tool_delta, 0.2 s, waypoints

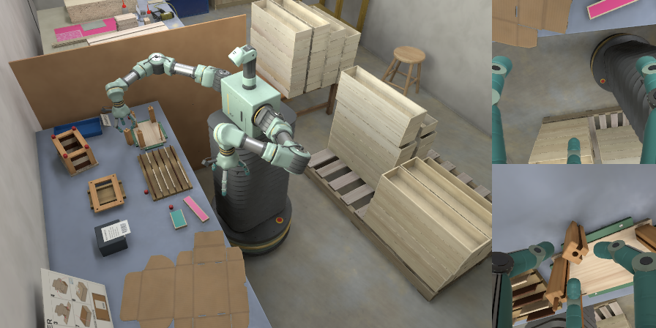R -665 1314 1571, 0 100 0, 48 0 88, 52, tips 0 -34 147, 29 17 146, -30 17 147. L -71 1124 1020, 0 100 0, -76 0 65, 142, tips 0 82 147, 71 -41 147, -71 -41 147. Base. Camera 1444, 0 72 70, 100 0 0

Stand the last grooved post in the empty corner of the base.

R500500510500500500501t500500500i500500500m500500500 L500500500500500500500 B500500500
